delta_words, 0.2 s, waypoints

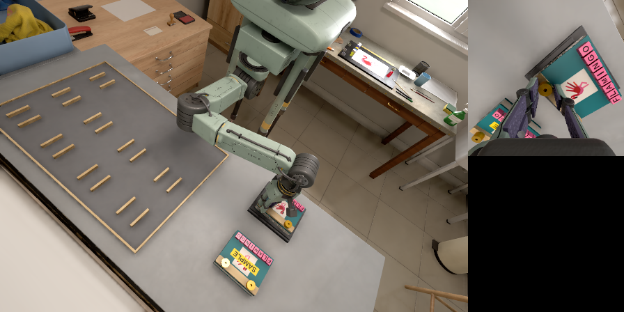R 308 699 301, 0 100 1, 97 0 22, 28. Base. Camera 1554, 21 80 55, 97 -26 0

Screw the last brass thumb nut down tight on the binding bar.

R away 1 ccw 7 B500500500
